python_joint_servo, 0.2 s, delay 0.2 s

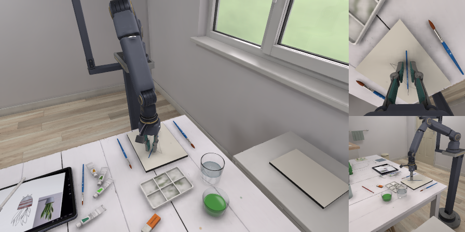R joints 24 61 15 90 -25 32 -136, 561 -113 34, 0 0 -100, -64 -77 0, 16. Camera 1123 -309 600, -72 38 -57, 46 89 1
arm.servo_j([0.422, 1.068, 0.255, 1.578, -0.440, 0.551, -2.368])
arm.gripper.move(0.016)

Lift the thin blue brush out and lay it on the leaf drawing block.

arm.servo_j([0.446, 0.905, 0.288, 1.624, -0.367, 0.667, -2.423])
arm.gripper.move(0.056)
